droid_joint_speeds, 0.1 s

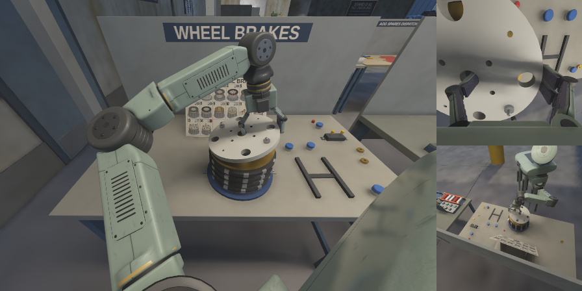R joints 0 108 67 94 64 98 -68, 501 -414 206, -13 -20 -97, -55 -80 24, 106. Torso joints 619. Base. Head -34 40. Camera 227 -48 508, 63 -43 -64, -56 -83 0

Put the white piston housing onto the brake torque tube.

[0.13, 0.08, 0.11, -0.08, 0.04, 0.07, -0.01, 0.24, 0.000, 0.000, 0.000, 0.00, 0.00, 0.00]
